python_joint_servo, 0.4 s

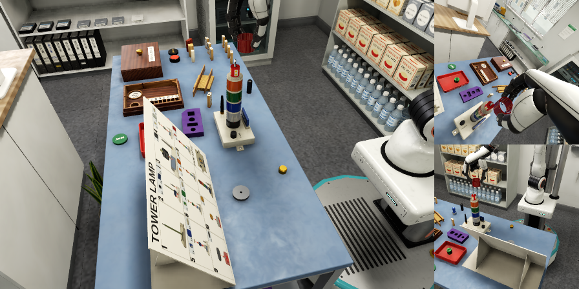R joints 20 -2 88 -52 81 28, 544 -267 349, 1 -1 -100, 40 -92 1, 42, tips 21 35 176, 33 99 178, 9 99 178, -15 61 79, -31 60 72. Torso joints 355. Base. Camera 806 457 710, -16 -68 -71, -97 25 -2
arm.servo_j([0.351, -0.027, 1.527, -0.903, 1.418, 0.487])
arm.gripper.move(0.042)
arm.move_thumb(0.021, 0.035, 0.176)
arm.move_index(0.033, 0.099, 0.178)
arm.move_middle(0.009, 0.099, 0.178)
arm.move_ring(-0.015, 0.061, 0.079)
arm.move_little(-0.031, 0.060, 0.072)
torso.move(0.355)
base.move(0.000, 0.000, 0.000)

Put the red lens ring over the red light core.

arm.servo_j([0.414, -0.038, 1.593, -0.864, 1.317, 0.496])
arm.gripper.move(0.027)
arm.move_thumb(0.022, 0.045, 0.174)
arm.move_index(0.033, 0.093, 0.178)
arm.move_middle(0.009, 0.095, 0.177)
arm.move_little(-0.031, 0.059, 0.072)
